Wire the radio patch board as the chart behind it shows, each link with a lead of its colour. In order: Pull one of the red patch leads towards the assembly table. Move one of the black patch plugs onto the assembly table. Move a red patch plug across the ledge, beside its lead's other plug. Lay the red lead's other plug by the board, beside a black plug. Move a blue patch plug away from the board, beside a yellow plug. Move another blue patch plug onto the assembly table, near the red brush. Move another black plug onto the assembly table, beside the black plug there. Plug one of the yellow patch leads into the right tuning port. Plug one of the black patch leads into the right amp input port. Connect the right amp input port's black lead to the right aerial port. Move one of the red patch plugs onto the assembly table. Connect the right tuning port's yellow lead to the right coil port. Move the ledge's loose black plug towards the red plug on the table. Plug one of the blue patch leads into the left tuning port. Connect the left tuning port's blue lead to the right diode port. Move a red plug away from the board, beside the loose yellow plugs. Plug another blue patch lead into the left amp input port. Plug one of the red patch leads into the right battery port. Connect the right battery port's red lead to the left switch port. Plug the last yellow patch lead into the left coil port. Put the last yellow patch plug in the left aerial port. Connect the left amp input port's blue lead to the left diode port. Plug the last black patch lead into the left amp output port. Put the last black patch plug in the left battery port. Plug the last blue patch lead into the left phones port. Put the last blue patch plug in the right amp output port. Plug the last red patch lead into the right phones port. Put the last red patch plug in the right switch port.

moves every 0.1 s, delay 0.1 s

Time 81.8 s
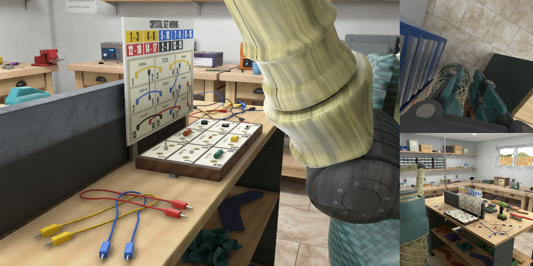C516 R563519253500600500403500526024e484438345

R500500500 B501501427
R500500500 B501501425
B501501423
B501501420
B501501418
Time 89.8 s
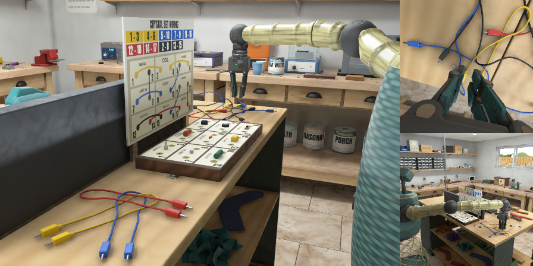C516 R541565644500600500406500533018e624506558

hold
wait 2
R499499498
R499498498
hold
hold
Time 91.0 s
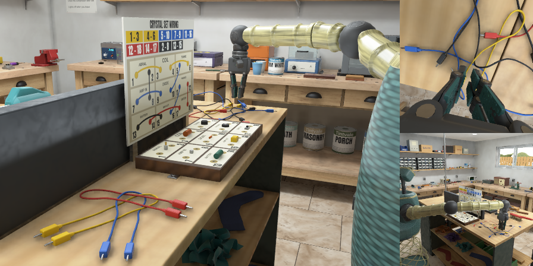C516 R540566643497600494407500537013e624508558

R496517491489508505500
R498517494493505503500
R499512497
R499508498499501501511
R499503499
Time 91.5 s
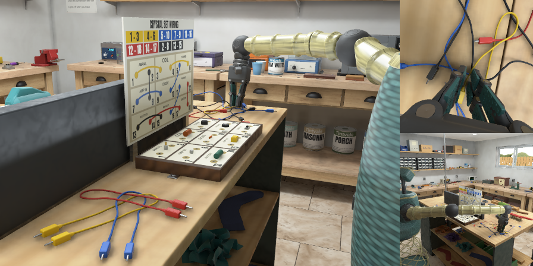C516 R539575640490598480411500546013e623514560

hold
hold
hold
R502500501
R503500504e499505501
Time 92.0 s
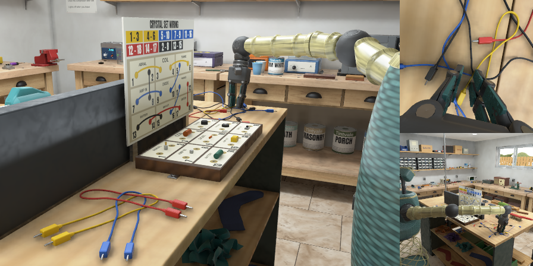C516 R538575640489597480412500547024e623514560

R504500507
R505501508
R504501507
R503501505
hold
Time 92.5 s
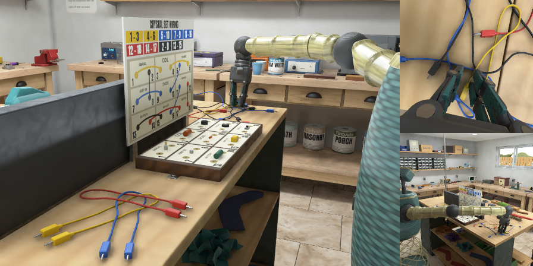C516 R540575643489597480412500547024e621516560

R501502501500500500485
hold
R500501500
hold
hold
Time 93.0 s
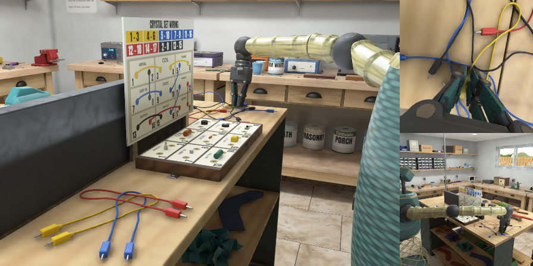C516 R541575644489597480412500547011e620516560

R500500500500500500497
hold
hold
hold
hold
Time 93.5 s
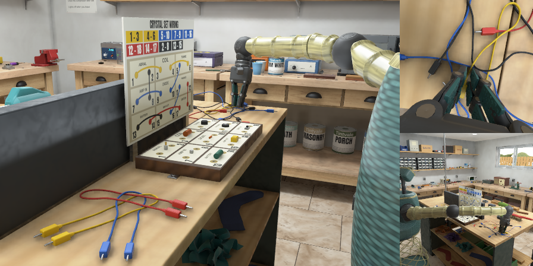C516 R541575644489597480412500547011e620516560

R500501499501500500500
R500501499502499499500
R499502499504499497500
R499502498507500496500
R499503498509500496500
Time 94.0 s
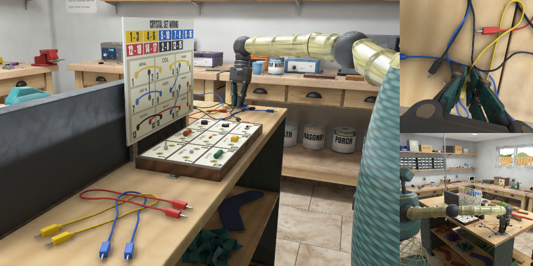C516 R541575644492598484411500546011e621515560

R499504498509500495500
R499504497508500495500
R498502497505500497500
R497500496
R494497492499500500500
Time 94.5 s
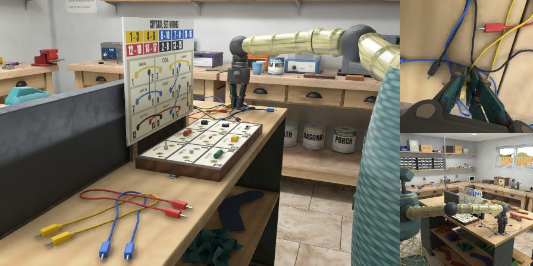C516 R540576642499600498411500546011e626510559

R489493488497500501500
R486484488497500502500e496497499
R486477489e495495499
R490478492
R492482494
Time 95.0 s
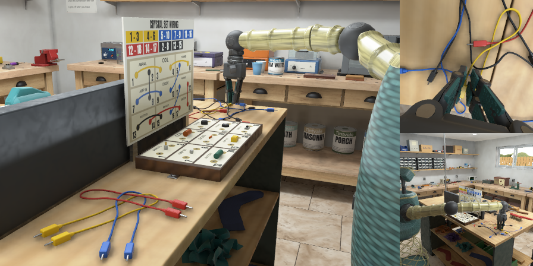C516 R534568637497600494411500546011e624508558

R495489496
hold
hold
hold
hold
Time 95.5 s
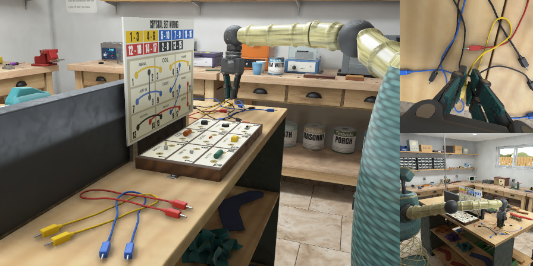C516 R533566636497600494411500546011e623506558

hold
hold
hold
hold
R497493499500500500494
